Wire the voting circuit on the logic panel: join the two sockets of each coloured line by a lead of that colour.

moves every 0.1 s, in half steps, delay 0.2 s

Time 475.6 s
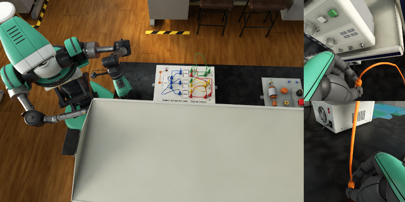C566 R421837354556581518542491410000t515535624i517557626m506544572r490541564l479539557e300795355 L440762371500600500457500590001t515465625i516442626m506455563r490457556l478458551e431770456

Rt502517494m500500497r500500497l500500498
Rm500500497r500500497l500500498
R500496500 L497500500
R500480500m500500497r500501497l500501498 L483506505498500503500
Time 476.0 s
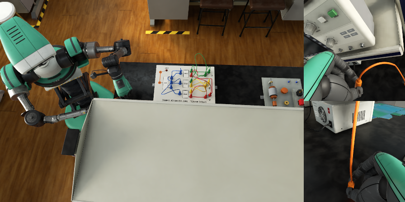C566 R421837354556581518542491410000t515536624i518557626m506544568r490540560l479539554e300795355 L440762371500600500457500590001t515465625i516442626m506455563r490457556l478458551e431769456

R492464497 L467516507494498511500
R468458482501502498500t503517494m500500497l500501498 L444526512491496518500
R436464465502502497500m500501498r499501499 L424536516489494524500
R407476447505502494500 L403546513486492527500t502490497e501518557
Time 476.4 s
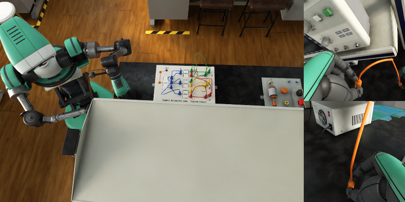C566 R420833354556581518542491410000t515536624i518557626m506544565r490541557l479540552e300794354 L435765372495600497456500590001t515465625i516442626m506455563r490457556l478458551e432771458

R389484438507502495500 L389552505485492529500t502488496i502510497
R380488433507502495500t504517494m500500499r500501499l500501500e372500463 L384556492486494530500t502487495i502512496r500499500
R380490433508502493500e369496473 L385560481488494529500t501485495i502514496
R378490432508502493500e367492484 L391560467489494524500t502485494i503516494l500500499
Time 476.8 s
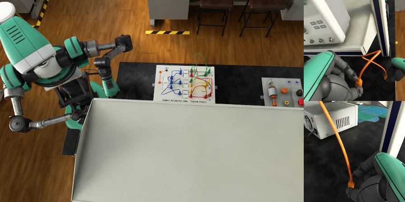C566 R400828343559578519540493408000t515536624i518557626m506545563r490542557l478541551e281793345 L414775373478596486451501587000t515464624i516442626m506455563r490457556l478458551e432775468

R378490432507502495500e369490498 L393558454490494523500t502483494i503518493m500499499
R378490432507502495500e375486511 L400552436490496520500t501486495i502515494
R380490433507502495500e379484521 L408550423492496517500t501484494i502516494
R380490433507502495500e385482529 L416550413493496515500t502483494
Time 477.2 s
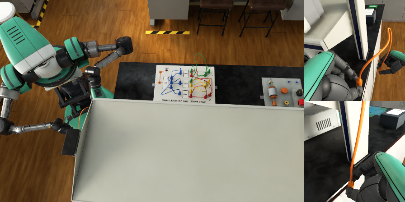C566 R375825329563574522537495407000t516536624i518557626m506545563r490543556l478542551e254792342 L390787365462590477448499585000t516464624i516443626m506455563r490457556l478458551e432778467

R380490433505502494500e392480537 L418548407493496512500
R380490433505502494500e404476541 L418548407491496511500i503517493
R383490436507502495500 L421546410491496511500
R393490441507502495500 L429540416494496511500
